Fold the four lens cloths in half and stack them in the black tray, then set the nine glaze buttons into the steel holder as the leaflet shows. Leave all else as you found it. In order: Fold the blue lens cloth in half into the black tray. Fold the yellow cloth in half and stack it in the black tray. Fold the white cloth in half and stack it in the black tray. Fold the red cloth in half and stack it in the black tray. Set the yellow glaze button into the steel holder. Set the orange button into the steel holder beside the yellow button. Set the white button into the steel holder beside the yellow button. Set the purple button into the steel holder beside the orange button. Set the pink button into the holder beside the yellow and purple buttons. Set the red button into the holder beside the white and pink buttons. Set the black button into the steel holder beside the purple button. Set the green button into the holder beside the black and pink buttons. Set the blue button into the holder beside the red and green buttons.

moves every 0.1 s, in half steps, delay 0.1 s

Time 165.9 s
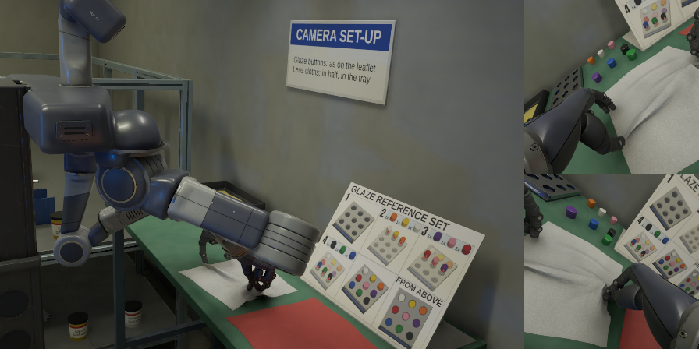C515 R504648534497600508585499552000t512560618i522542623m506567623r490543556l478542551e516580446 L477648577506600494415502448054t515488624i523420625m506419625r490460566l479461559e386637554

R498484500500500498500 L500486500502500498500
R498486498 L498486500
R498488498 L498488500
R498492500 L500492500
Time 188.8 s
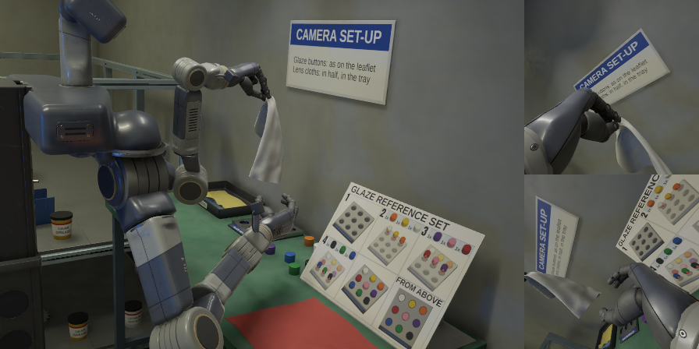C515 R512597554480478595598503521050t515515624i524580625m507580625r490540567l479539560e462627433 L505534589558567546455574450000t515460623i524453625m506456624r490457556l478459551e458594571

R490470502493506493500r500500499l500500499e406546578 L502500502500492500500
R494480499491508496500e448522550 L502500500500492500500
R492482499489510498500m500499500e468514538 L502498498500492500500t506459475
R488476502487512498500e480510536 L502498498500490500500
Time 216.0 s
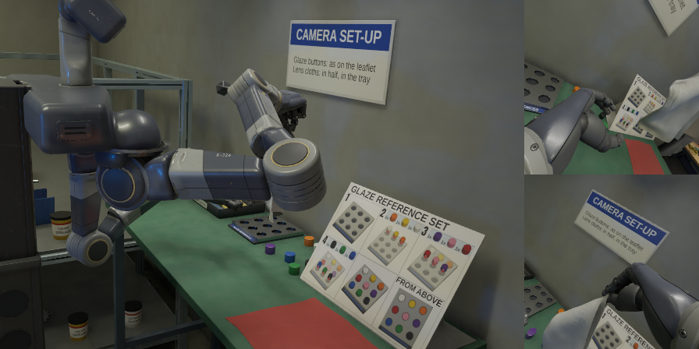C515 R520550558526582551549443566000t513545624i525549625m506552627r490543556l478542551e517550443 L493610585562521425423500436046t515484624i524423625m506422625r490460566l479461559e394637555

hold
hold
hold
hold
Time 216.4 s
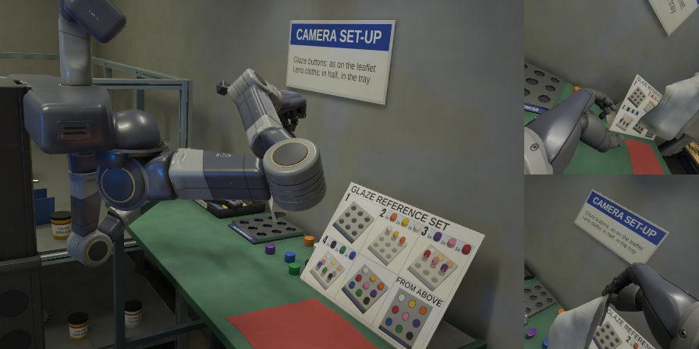C515 R520550558526582551549443566000t513545624i525549625m506552626r490543556l478542551e517550443 L493610585562521425423500436046t515484624i524423625m506422625r490460566l479461559e394637555

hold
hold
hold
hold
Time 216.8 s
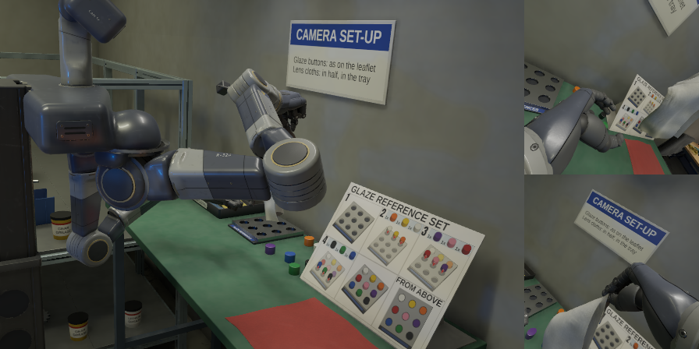C515 R520550558526582551549443566000t513545624i525549625m506552626r490543556l478542551e517550443 L493610585562521425423500436046t515484624i524423625m506422625r490460566l479461559e394637555

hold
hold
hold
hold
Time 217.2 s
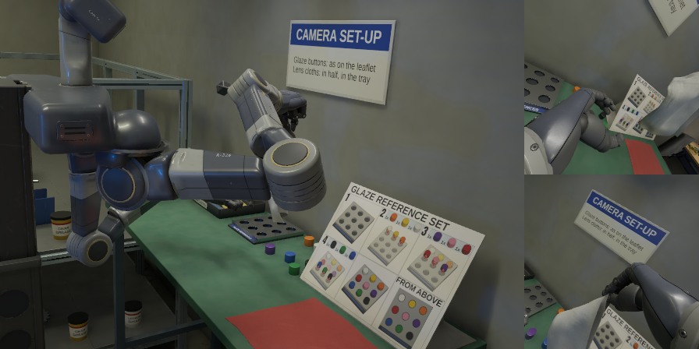C515 R520550558526582551549443566000t513545624i525549625m506552627r490543556l478542551e517550443 L493610585562521425423500436046t515484624i524423625m506422625r490460566l479461559e394637555

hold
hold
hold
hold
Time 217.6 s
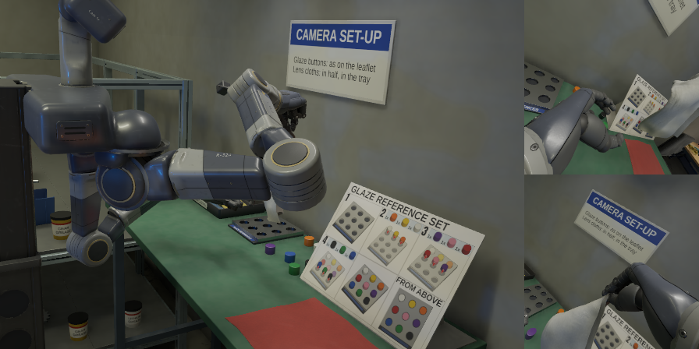C515 R520550558526582551549443566000t513545624i525549625m506552627r490543556l478542551e517550443 L493610585562521425423500436046t515484624i524423625m506422625r490460566l479461559e394637555

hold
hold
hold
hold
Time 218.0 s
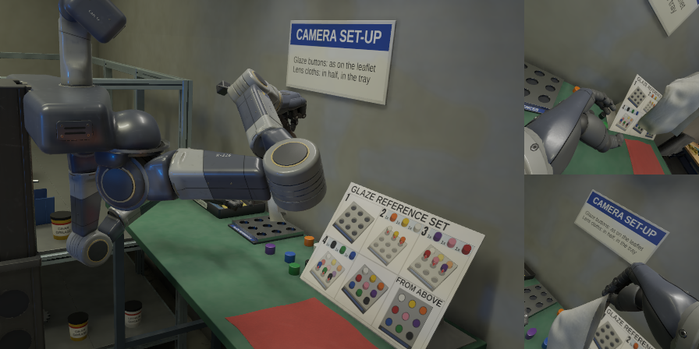C515 R520550558526582551549443566000t513545624i525549625m506552627r490543556l478542551e517550443 L493610585562521425423500436046t515484624i524423625m506422625r490460566l479461559e394637555

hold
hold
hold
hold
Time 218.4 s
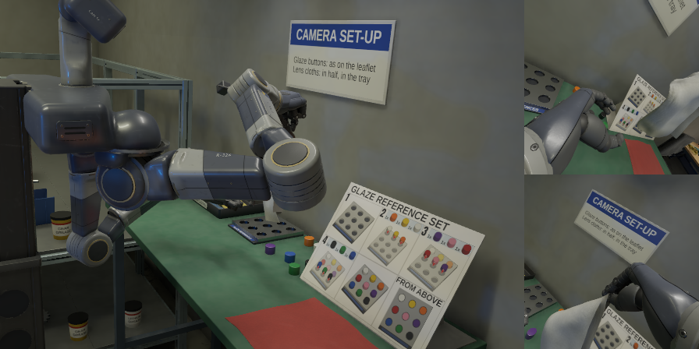C515 R520550558526582551549443566000t513545624i525549625m506552627r490543556l478542551e517550443 L493610585562521425423500436046t515484624i524423625m506422625r490460566l479461559e394637555

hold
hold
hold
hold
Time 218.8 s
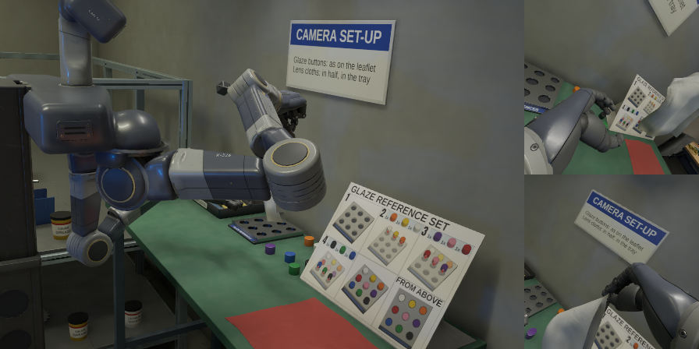C515 R520550558526582551549443566000t513545624i525549625m506552627r490543556l478542551e517550443 L493610585562521425423500436046t515484624i524423625m506422625r490460566l479461559e394637555

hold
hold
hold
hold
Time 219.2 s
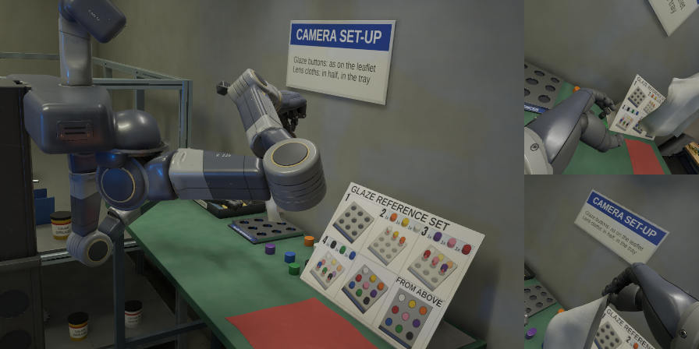C515 R520550558526582551549443566000t513545624i525549625m506552627r490543556l478542551e517550443 L493610585562521425423500436046t515484624i524423625m506422625r490460566l479461559e394637555

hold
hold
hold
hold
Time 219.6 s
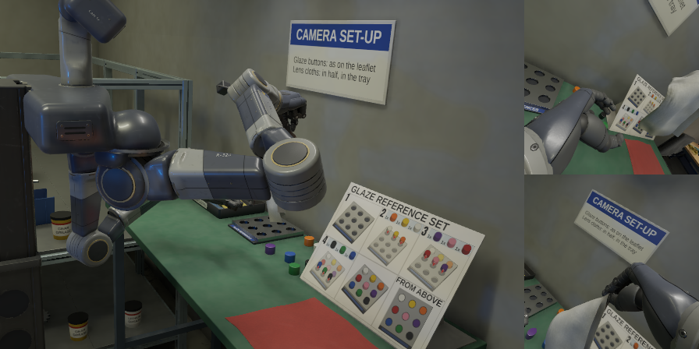C515 R520550558526582551549443566000t513545624i525549625m506552627r490543556l478542551e517550443 L493610585562521425423500436046t515484624i524423625m506422625r490460566l479461559e394637555

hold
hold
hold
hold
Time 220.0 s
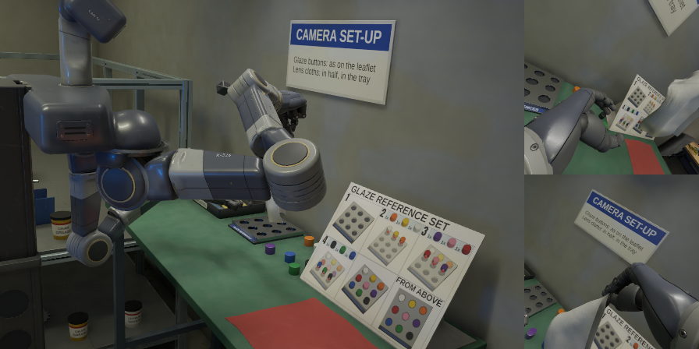C515 R520550558526582551549443566000t513545624i525549625m506552627r490543556l478542551e517550443 L493610585562521425423500436046t515484624i524423625m506422625r490460566l479461559e394637555

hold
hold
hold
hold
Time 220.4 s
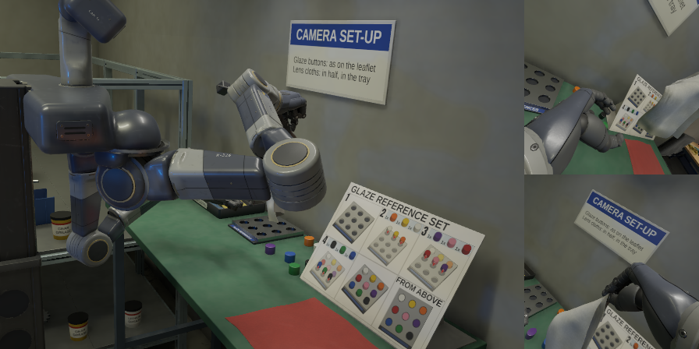C515 R520550558526582551549443566000t513545624i525549625m506552627r490543556l478542551e517550443 L493610585562521425423500436046t515484624i524423625m506422625r490460566l479461559e394637555

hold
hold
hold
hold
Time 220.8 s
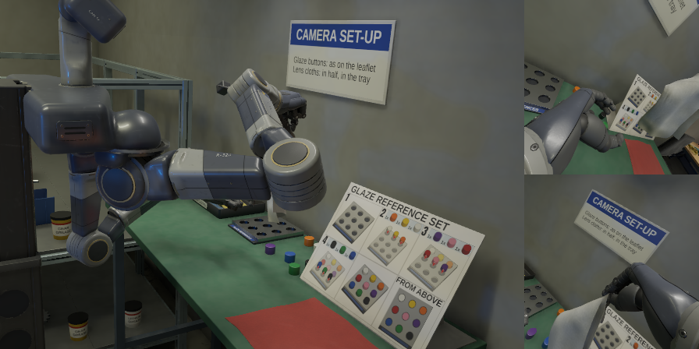C515 R520550558526582551549443566000t513545624i525549625m506552627r490543556l478542551e517550443 L493610585562521425423500436046t515484624i524423625m506422625r490460566l479461559e394637555

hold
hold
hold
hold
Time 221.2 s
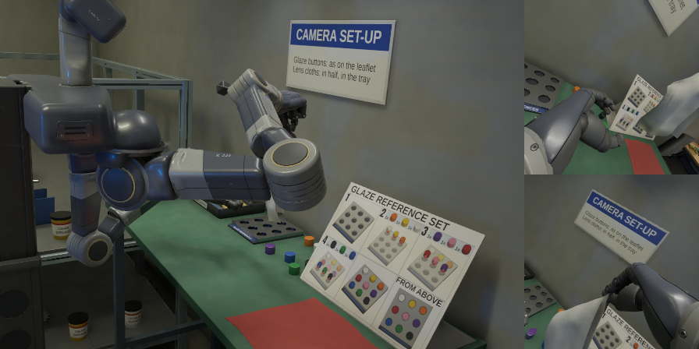C515 R520550558526582551549443566000t513545624i525549625m506552627r490543556l478542551e517550443 L493610585562521425423500436046t515484624i524423625m506422625r490460566l479461559e394637555

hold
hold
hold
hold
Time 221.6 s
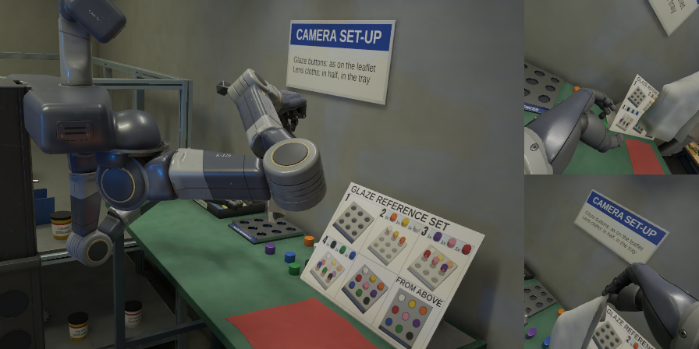C515 R520550558526582551549443566000t513545624i525549625m506552627r490543556l478542551e517550443 L493610585562521425423500436046t515484624i524423625m506422625r490460566l479461559e394637555

R497498507500502500500 L496496501500496500500
R496498513500506500500 L492494501500492500500
R494498523500510500500 L488490500500488500500
R491498530500514500500 L484488499500484500500t500498500
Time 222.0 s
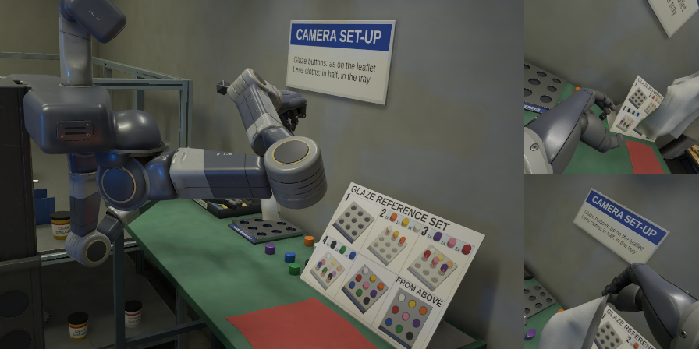C515 R520550560528582551551443564000t513545624i525549625m506552627r490543556l478542551e518548447 L492609585565521427426500433046t515484624i524423625m506422625r490460566l479461559e392637554

R490498536500516498500 L482488501500480500500t500499500i500501500m500501500
R491498538500518498500 L482486501500478500500t500499500m500501500
R491498540500518500500 L480486502500478498500t500495500i500503500m500502500
R493498540500518500500e495468564 L480486500500478498500t500499500i500501500m501500500
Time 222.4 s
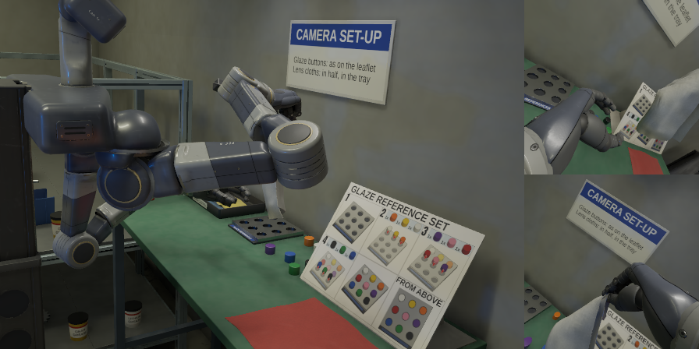C515 R519550568534582547559443558000t513545624i525549625m506552627r490543556l478542551e519542461 L489606586576521438437500423044t515483624i524423625m506423625r490460566l479461559e383636550

R493500540500520498500e494472566 L482484499500478500500t500495500i500502500m500502500
R493498538500520498500e493490574 L482484499500478500500t499500500m500501500
R491498540500518500500e493498572 L482486499500478500500t500501500
R493498540500518500500e489502573 L484486499500480500500t500502500m500501500
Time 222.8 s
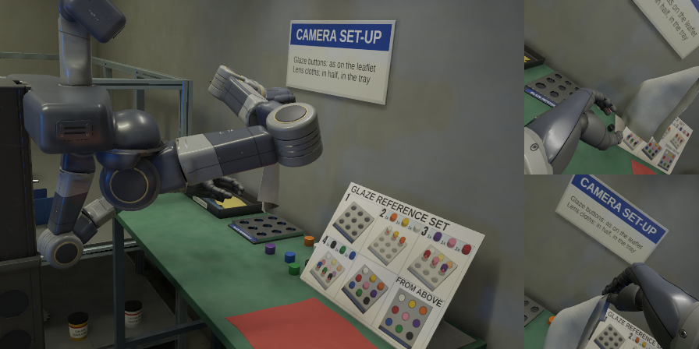C515 R518550576540582541566443549000t514545624i525549625m506552627r490543556l478542551e517539476 L486603586585521452450500413039t515479624i524426625m506425625r490460566l479461559e375635547

R493500540500518498500 L484484499500480500500
R491500538502518500500 L482484499500478500500t500499500m500500501
R491498538502518500500 L482484499500478500500t500499500m500501500
R493498538500518498500 L482486499500478500500
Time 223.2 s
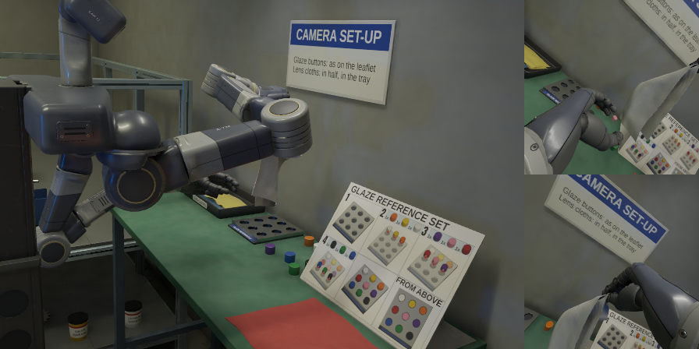C515 R517550585545582536572443539000t514546624i525549625m506552627r490543556l478542551e513538491 L483600587592521466465500406040t515480624i524426625m506425626r490460566l479461559e370633544

R493498538500518498500 L484486499500478498500i500501500
R493498538500518500500 L484486499500478498500t500499500
R494498536500516500500 L486486499500480500500t500495499i500502499m500502499
R494500532500514500500e468494546 L486486499500482500500t500499500i501500500m500500501
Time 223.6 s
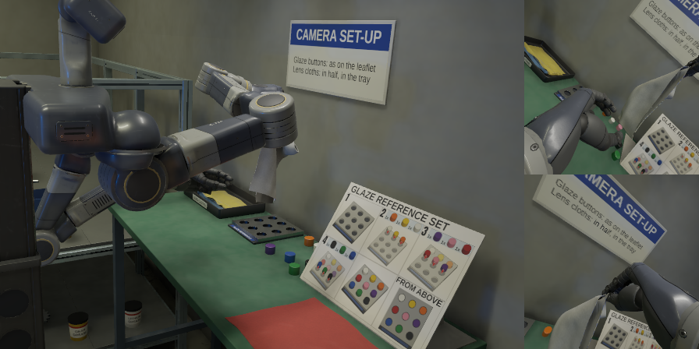C515 R516550594550582529577443529000t514546624i525549625m506552627r490543556l478542551e506537504 L479597588596520481481500402038t515480624i524427625m506426625r490460566l479461559e367631542

R494500523502512500500 L490490500500486500500i500500501m500501500
R496498513502508500500 L492492499500490500500
R499498504 Li500501500
hold
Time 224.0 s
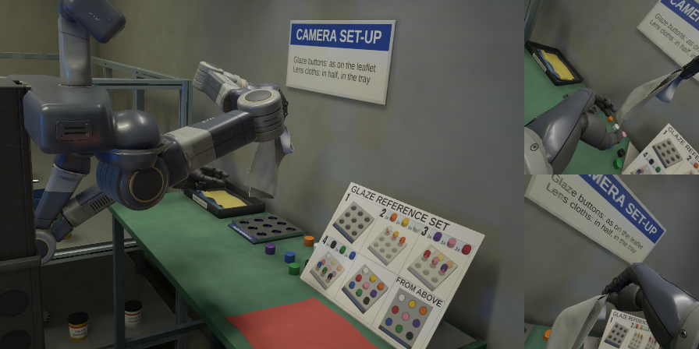C515 R515550599552582525579443523000t514546624i525549625m506552627r490543556l478542551e502537510 L477595588597520490490499400036t515479624i524427626m506428625r490460566l479461559e366631541

hold
hold
hold
L499500496
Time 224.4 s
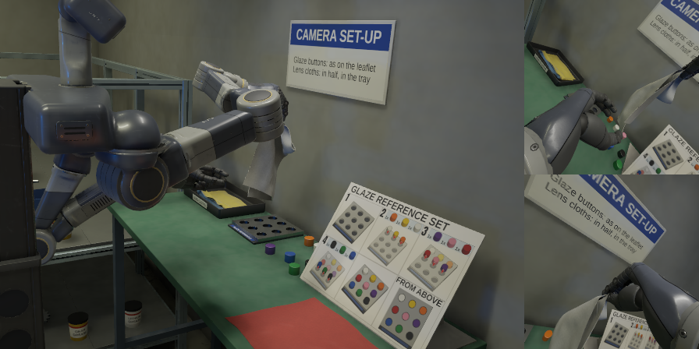C515 R515550599552582525579443523000t514546624i525549625m506552627r490543556l478542551e502537510 L477595588597521490490499400036t515479624i524428625m506428625r490460566l479461559e366631541

hold
R499498496
R499498496500502500500
hold
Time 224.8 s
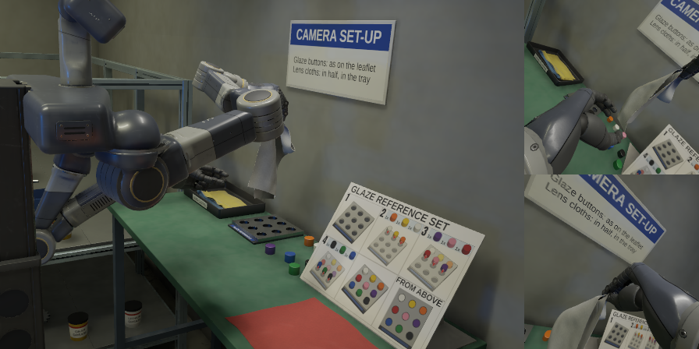C515 R515550599552582525579443523000t514546624i525549625m506552627r490543556l478542551e502537510 L478595588597520490490499400036t515479624i524428625m506428625r490460566l479461559e366631541

hold
hold
hold
hold
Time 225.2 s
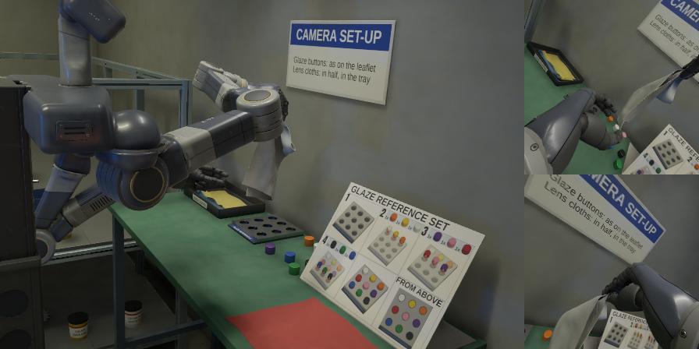C515 R515550599552582525579443523000t514546624i525549625m506552627r490543556l478542551e502537510 L478595588597521490490499400036t515479624i524428625m506428625r490460566l479461559e366631541

hold
hold
hold
hold
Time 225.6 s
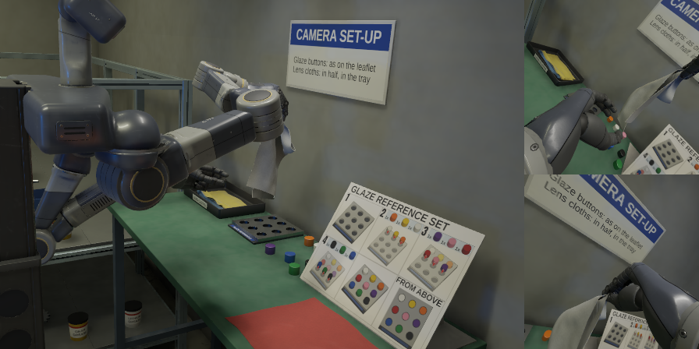C515 R515550599552582525579443523000t514546624i525549625m506552627r490543556l478542551e502537510 L478595588597521490490499400036t515479624i524428625m506428625r490460566l479461559e366631541

hold
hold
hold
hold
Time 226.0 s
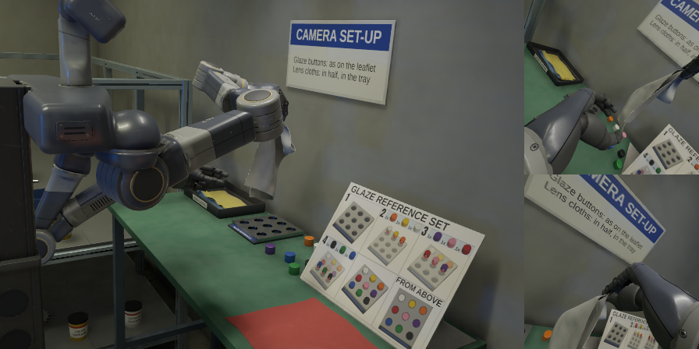C515 R515550599552582525579443523000t514546624i525549625m506552627r490543556l478542551e502537510 L478595588597521490490499400036t515479624i524428625m506428625r490460566l479461559e366631541

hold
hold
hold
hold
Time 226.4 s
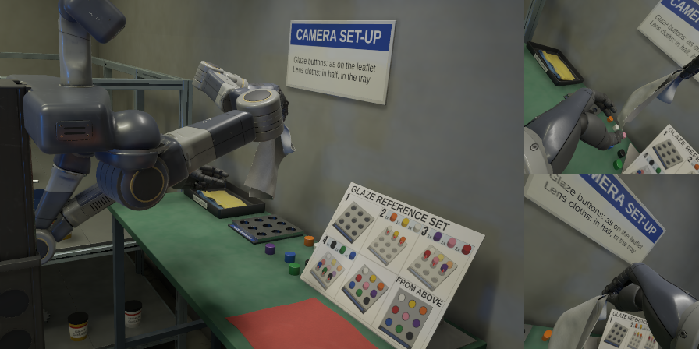C515 R515550599552582525579443523000t514546624i525549625m506552627r490543556l478542551e502537510 L478595588597521490490499400036t515479624i524428625m506428625r490460566l479461559e366631541

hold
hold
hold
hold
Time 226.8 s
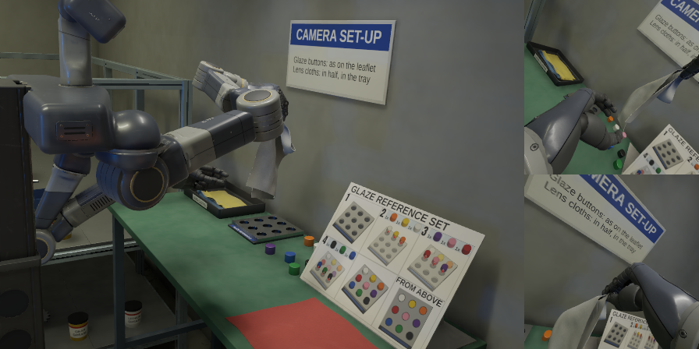C515 R515550599552582525579443523000t514546624i525549625m506552627r490543556l478542551e502537510 L478595588597521490490499400036t515479624i524428625m506428625r490460566l479461559e366631541

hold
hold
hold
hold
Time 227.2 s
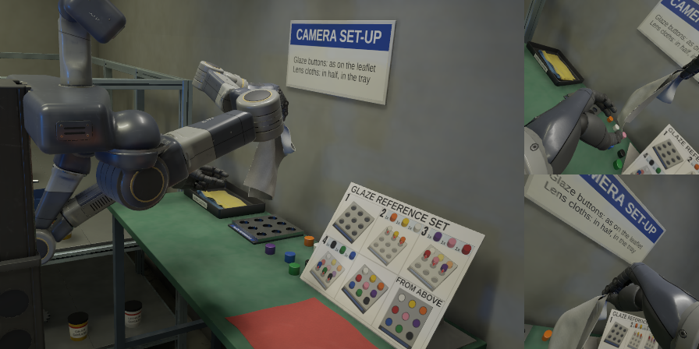C515 R515550599552582525579443523000t514546624i525549625m506552627r490543556l478542551e502537510 L478595588597521490490499400036t515479624i524428625m506428625r490460566l479461559e366631541

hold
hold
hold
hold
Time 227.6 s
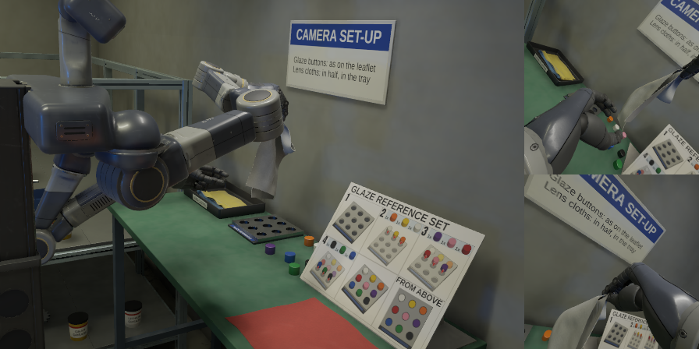C515 R515550599552582525579443523000t514546624i525549625m506552627r490543556l478542551e502537510 L478595588597521490490499400036t515479624i524428625m506428625r490460566l479461559e366631541

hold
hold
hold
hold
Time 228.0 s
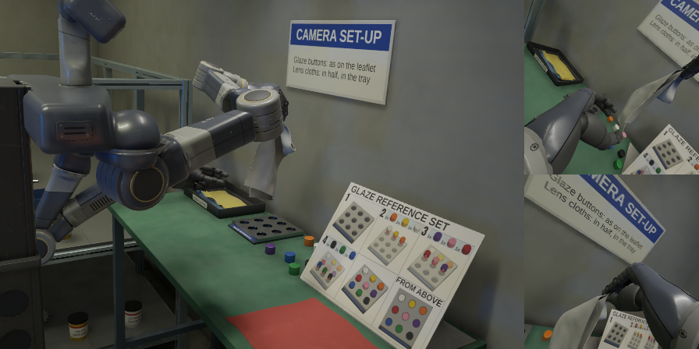C515 R515550599552582525579443523000t514546624i525549625m506552627r490543556l478542551e502537510 L478595588597521490490499400036t515479624i524428625m506428625r490460566l479461559e366631541

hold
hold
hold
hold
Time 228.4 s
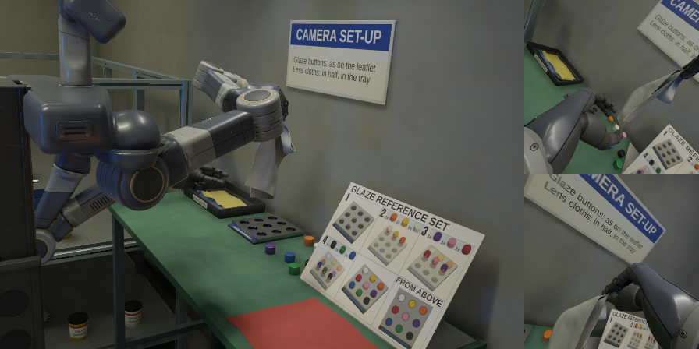C515 R515550599552582525579443523000t514546624i525549625m506552627r490543556l478542551e502537510 L478595588597521490490499400036t515479624i524428625m506428625r490460566l479461559e366631541

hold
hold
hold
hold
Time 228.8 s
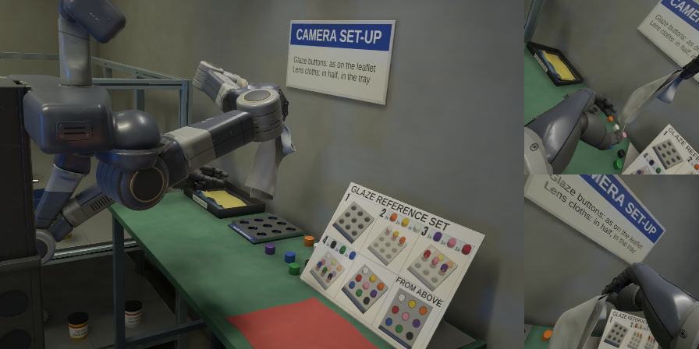C515 R515550599552582525579443523000t514546624i525549625m506552627r490543556l478542551e502537510 L478595588597521490490499400036t515479624i524428625m506428625r490460566l479461559e366631541

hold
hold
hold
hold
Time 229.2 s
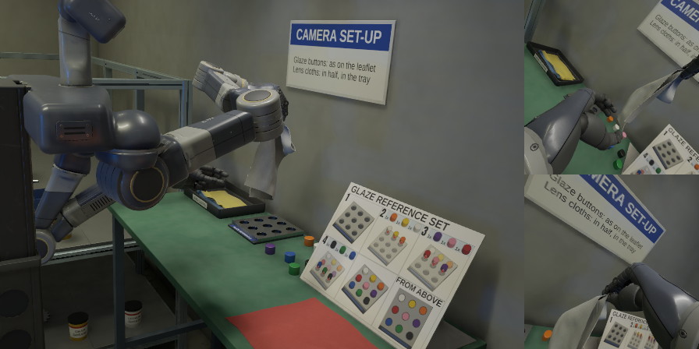C515 R515550599552582525579443523000t514546624i525549625m506552627r490543556l478542551e502537510 L478595588597521490490499400036t515479624i524428625m506428625r490460566l479461559e366631541

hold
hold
L499498496500496500500
L501498494500492502500
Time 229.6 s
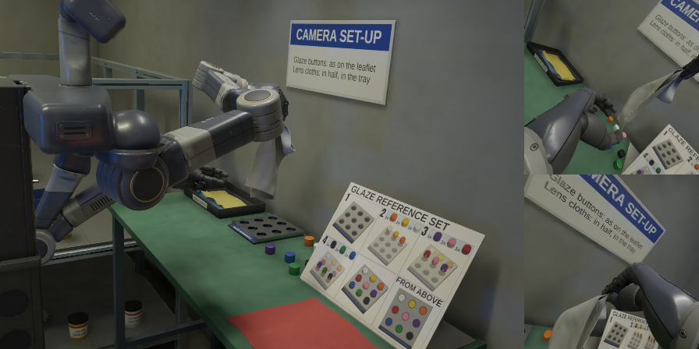C515 R515550599552582525579443523000t514546624i525549625m506552627r490543556l478542551e502537510 L478595588597521491491499400036t515479624i524428625m506428625r490460566l479461559e366631541

L503496491500490502500
L504494491500486502500t500501500i500499500m500499500
L507494493500484502500
L509494492500482502500
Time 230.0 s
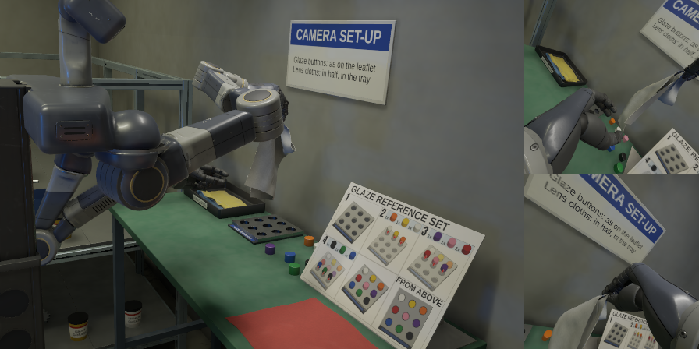C515 R515550599552582525579443523000t514546624i525549625m506552627r490543556l478542551e502537510 L478595587598522500500499400037t515479624i524427625m506427625r490460566l479461559e370633544

L511496492500482502500
L513496494500482502500
L515496495500480502500
L515498495500480502500
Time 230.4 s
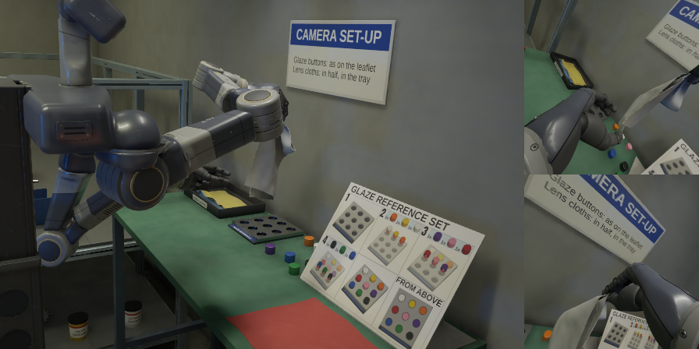C515 R515550599552582525579443523000t514546624i525549625m506552627r490543556l478542551e502537510 L481594587596523513514500401038t515479624i524427625m506427625r490460566l479461559e380636552

L517498495500482502500
L518498497498482502500
L518498499498482502500
L520498500500482502500t500501500i500499500m500499500
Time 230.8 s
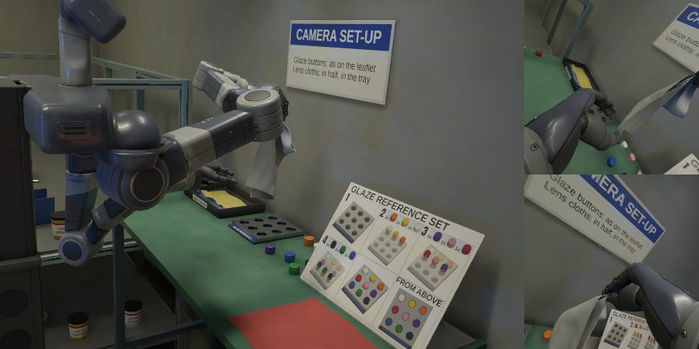C515 R515550599552582525579443523000t514546624i525549625m506552627r490543556l478542551e502536510 L485594587593525527528499404038t515479624i524427625m506427625r490460566l479461559e393637560

L522498500500482502500
L524500500500484502500
L530502507
L535506514500498500500
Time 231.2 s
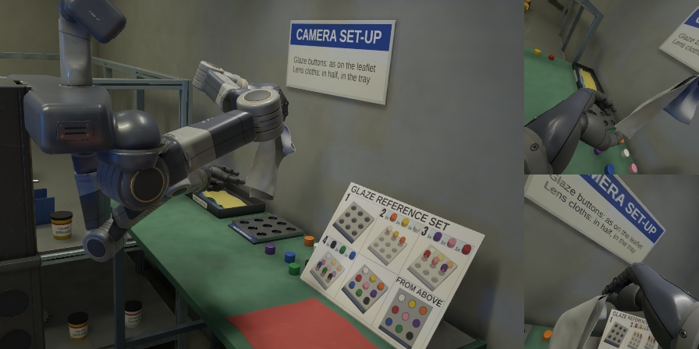C515 R515550599552582525579443523000t514546624i525549625m506552627r490543556l478542551e502536510 L490594588589526538540500408039t515480624i524426626m506426625r490460566l479461559e405635565

L540510517
L542514517
L535512514
L522506510
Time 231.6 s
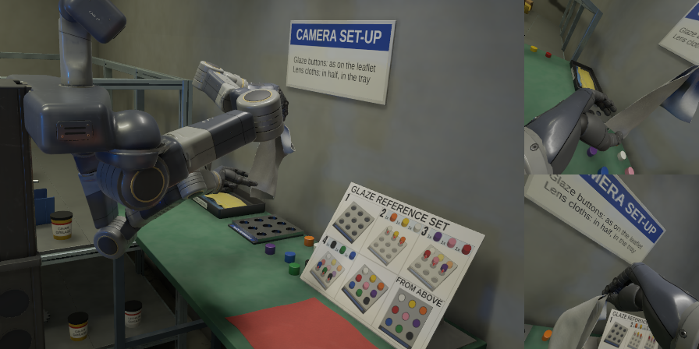C515 R515550599552582525579443523000t514546624i525549625m506552627r490543556l478542551e502536510 L499597592589526539540500408039t515480624i524426626m506426625r490460566l479461559e410634568

L509502504
hold
hold
hold
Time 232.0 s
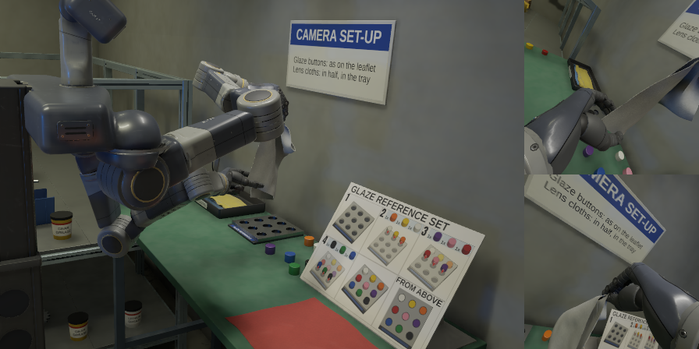C515 R515550599552582525579443523000t514546624i525549625m506552627r490543556l478542551e502536510 L501597593589526538540500408039t515480624i524426626m506426625r490460566l479461559e410634568

Lt500495500i500505500m500504500
hold
L500500498t500495500i500506500m500504500
Lt500496500i500506500m500504500
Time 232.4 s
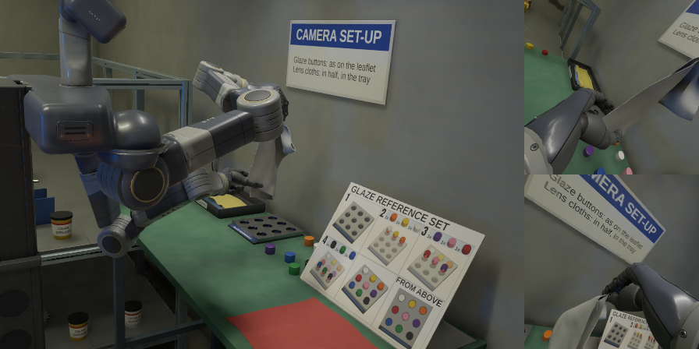C515 R515550599552582525579443523000t514546624i525549625m506552627r490543556l478542551e502536510 L501597593589526538540500408030t515476624i524431626m506430625r490460566l479461559e410634568

L500498498t500496500i500506500m500504500
Lt500496500i500506500m500504500
Lt500496500i500506500m500504500
Lt500496500i500506500m500504500
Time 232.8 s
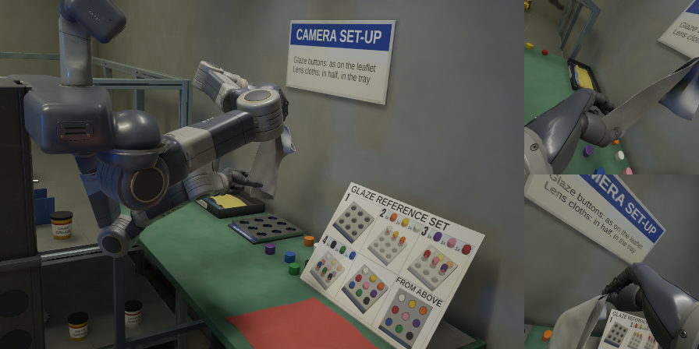C515 R515550599552582525579443523000t514546624i525549625m506552627r490543556l478542551e502536510 L502597593589526538540500408019t515471624i524439626m506435625r490460566l479461559e410634568

Lt500496500i500506500m500504500
Lt500495500i500506500m500505500
Lt500495500i499506500m500505500
Lt500495500i499507499m500505500
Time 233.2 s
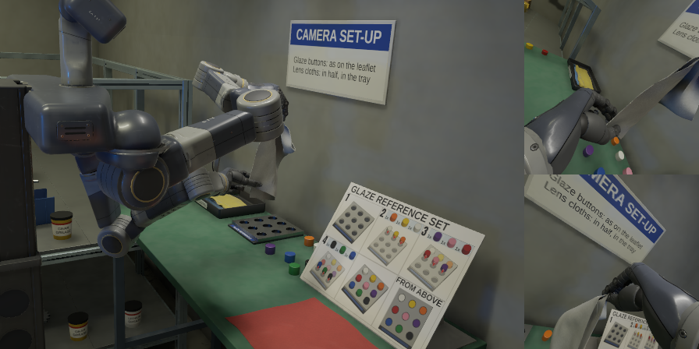C515 R515550599552582525579443523000t514546624i525549625m506552627r490543556l478542551e502536510 L502597593589526538540500408007t515465625i524446626m506440625r490460566l479461559e410634568

Lt500495500i500507499m500505500
Lt500495500i500506499m500505500
Lt500494500m500505500
Lt500492500m500505500
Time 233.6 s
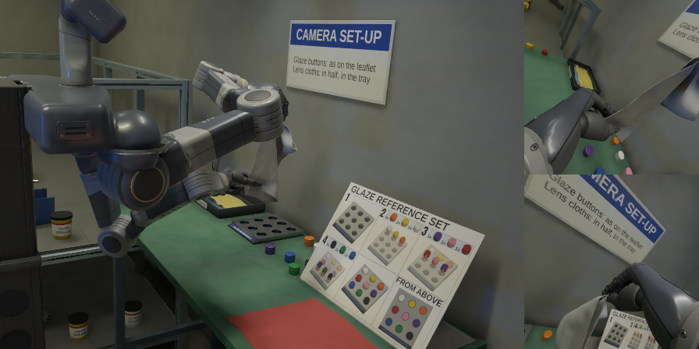C515 R515550599552582525579443523000t514546624i525549625m506552627r490543556l478542551e502536510 L502597593589526538540500408000t515463626i525451625m506446626r490460566l479461559e410634568

Lt500496499m500506500
Lm500506499
Lt501485495i498506498m499505497
Lt504466486i495513494m498511492r500499498l500500498
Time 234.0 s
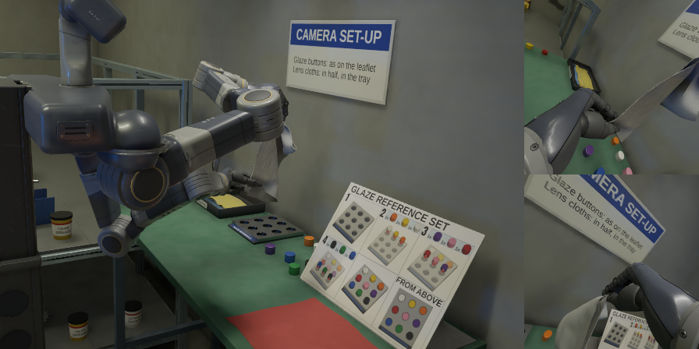C515 R515550599552582525579443523000t514546624i525549625m506552627r490543556l478542551e502536510 L502597593589526538540500408000t514464626i524452625m507450626r490460566l479461559e410634568

Lt507452474i492519489m498518487r500500497l501500497
Lt508450470i491522488m499520486r500500497
Lr500500497l501499497
Lr500500497
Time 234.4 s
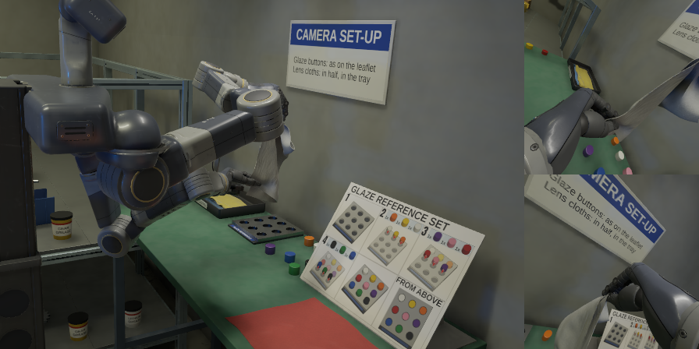C515 R515550599552582525579443523000t514546624i525549625m506552627r490543556l478542551e502536510 L502597593589526538540500408000t515459625i525452625m506450625r490460562l479461556e410634568

Lr500500497l500500498
Lr500500497l500500498
L500500498l500500498
Lr500499497l500499498
Ll500499498
